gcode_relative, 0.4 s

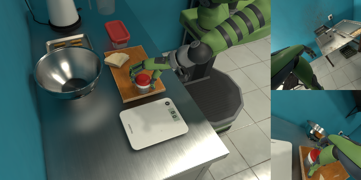R 338 -680 74, -19 -24 -95, -51 -80 31, 67, tips 15 1 146, 23 83 144, 6 84 144. L 578 -47 284, 0 0 -100, -100 0 0, 118, tips 15 27 141, 23 -110 144, 6 -110 144. Camera 864 -924 722, -60 23 -77, 35 93 1

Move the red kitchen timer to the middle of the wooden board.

T1 G91 G1 X-76.5 Y2.1 Z16.2 A-0.1 B-0.3 C0.0 S52.8
